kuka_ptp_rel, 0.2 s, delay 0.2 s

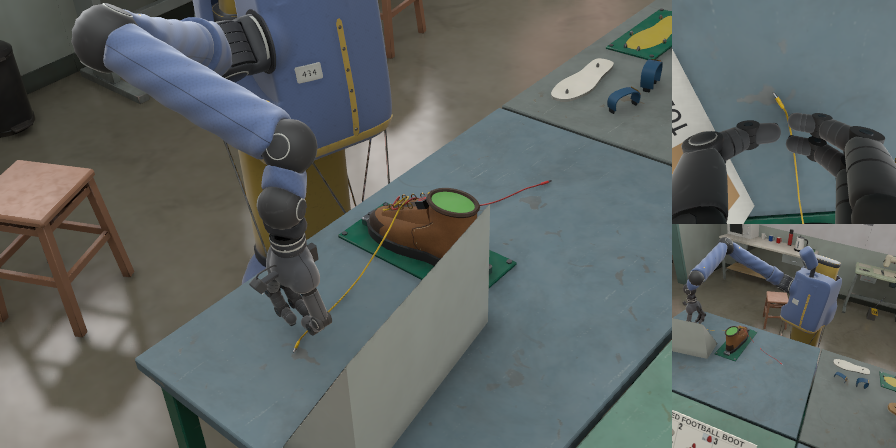R joints 131 39 -141 84 -71 35 -62, 845 -443 840, -3 4 -100, -99 -16 2, 7, tips 0 -16 158, 15 14 160, -15 14 160. Torso joints 406. Base. Camera 1942 -880 1911, -73 35 -59, 49 87 -9

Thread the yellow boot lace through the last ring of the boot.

PTP_REL {A1 -1.65, A2 0.97, A3 1.56, A4 -0.19, A5 -0.61, A6 -1.59, A7 -0.95}
GRIP(6.9)
